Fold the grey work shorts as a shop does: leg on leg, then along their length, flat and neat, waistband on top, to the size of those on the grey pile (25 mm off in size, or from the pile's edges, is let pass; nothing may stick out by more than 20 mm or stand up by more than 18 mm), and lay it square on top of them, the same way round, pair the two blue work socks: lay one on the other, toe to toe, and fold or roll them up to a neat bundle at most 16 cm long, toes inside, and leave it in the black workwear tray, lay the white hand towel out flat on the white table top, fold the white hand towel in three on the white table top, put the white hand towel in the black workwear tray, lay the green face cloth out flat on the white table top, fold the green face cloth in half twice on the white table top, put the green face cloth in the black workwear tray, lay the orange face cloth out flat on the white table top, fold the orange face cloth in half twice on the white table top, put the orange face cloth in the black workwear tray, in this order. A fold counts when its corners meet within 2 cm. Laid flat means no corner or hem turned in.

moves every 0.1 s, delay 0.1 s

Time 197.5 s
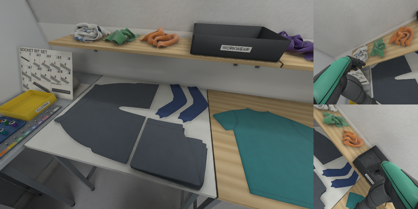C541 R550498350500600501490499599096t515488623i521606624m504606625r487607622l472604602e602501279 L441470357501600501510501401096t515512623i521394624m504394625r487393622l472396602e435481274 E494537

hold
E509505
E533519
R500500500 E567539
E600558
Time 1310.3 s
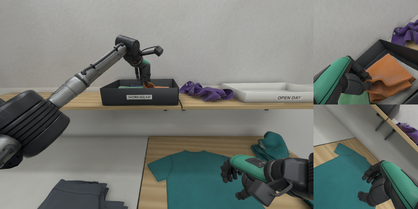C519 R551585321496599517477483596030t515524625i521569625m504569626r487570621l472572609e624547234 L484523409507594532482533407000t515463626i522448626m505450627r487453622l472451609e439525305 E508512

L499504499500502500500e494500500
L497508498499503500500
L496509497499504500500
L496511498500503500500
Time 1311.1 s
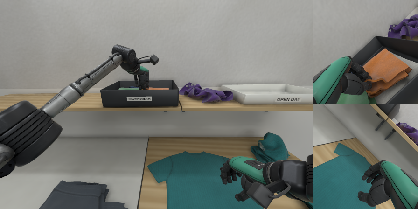C519 R551586322496599517477483596030t515524625i521569625m504569626r487570621l472572609e624548234 L482530408508595531476532408000t515463626i522448626m505450627r487453622l472451609e433530306 E508512

hold
hold
hold
hold
hold
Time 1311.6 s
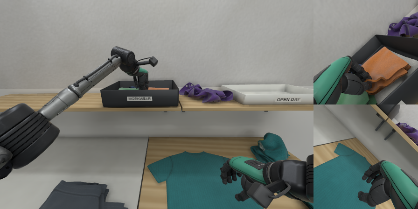C519 R551586322496599517477483596030t515524625i521569625m504569626r487570621l472572609e624548234 L482531408508595531476532408000t515463626i522448626m505450627r487453622l472451609e431531306 E508512

L500500501t502477491i498513495m500507496r500499500l500499500
L500500503t501484495i498508497m499503498r500498500l500497500
Lt500498498i499495500m499494499r500489501l500494500
L501499502t500496499i499499500m500497499r500495500
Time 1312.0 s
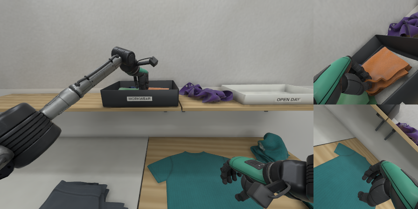C519 R551586322496599517477483596030t515524625i521569625m504569626r487570621l472572609e624548234 L482531409508595531476532408000t515463626i522447626m504450626r487451622l472449609e432531306 E508512

Lt501502499i500492500m500492499r500492500l500492500
L501500501t501507499i500491498m500489499r500492499l500490500
L504501501501499500500t501509498i500490497l500492500
L507501500502497500500t500505500i500496499m500496500l500494500
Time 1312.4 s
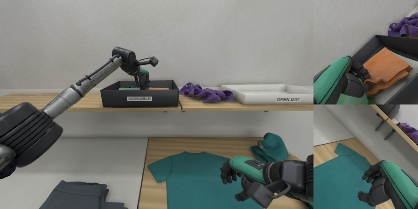C519 R551586322496599517477483596030t515524625i521569625m504569626r487570621l472572609e624548234 L482531409508595531477532408012t515466624i521439625m504439625r487441622l472439609e433530306 E508512

L508501500502497500500i500500501
L507501500501497499500t500495500i500500501m500500501r500502500l500501500
L507501499t501488497i500503499m500502499l500503500
L508502499500499500500t501484496i500506498m500503499r500503500l500504500
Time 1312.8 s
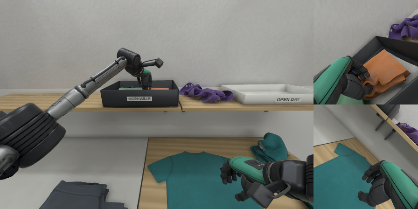C519 R551586322496599517477483596030t515524625i521569625m504569626r487570621l472572609e624548234 L485532409507594534481534408015t515467624i521436625m504437625r487439622l472436609e434531306 E508512

L508502500t501491498i500504499
L507501500t500499500i500501500m500501500
L504500499t499503501r500502500l500501500
Lt499504501i500499500
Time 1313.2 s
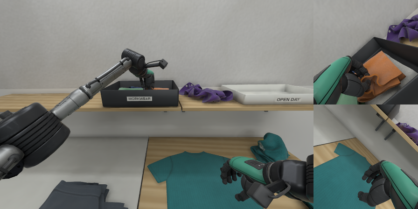C519 R551586322496599517477483596030t515524625i521569625m504569626r487570621l472572609e624548234 L489533409507594534481534408003t516458622i521440624m504439624r487441622l472439609e436531307 E508512

L500500500t500504501
Li500498501
Lt500503501m500499501
Lt500503501
Li500499500
Lt500503501r500499500l500499500
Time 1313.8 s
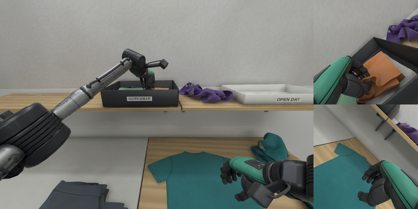C519 R551586322496599517477483596030t515524625i521569625m504569626r487570621l472572609e624548234 L489533409507594534481534408010t515463624i521437625m504438625r487442622l472440609e437531307 E508512

Lt500505501m500499500r500496500l500496500
L499499500t500507501m500498500r500494500l500494500
hold
Lt500505500r500497500
Lt500504500i500499500m500499500r500498500l500499500
